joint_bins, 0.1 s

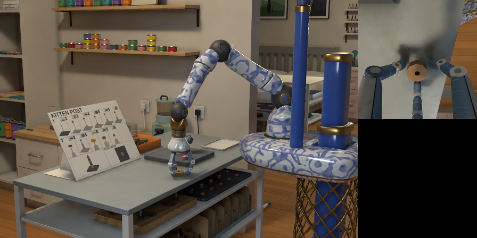R joints -28 49 29 103 -36 38 -73, 363 357 19, 0 0 -100, -87 49 0, 53, tips 0 -34 147, 30 17 147, -30 17 146. Torso joints 510. Base. Camera -749 2000 620, 55 -81 -19, -83 -56 0

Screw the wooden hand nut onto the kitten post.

128 128 128 128 128 128 129 80 128 131 128 127 127 128 129 127 128 128 128 128 128
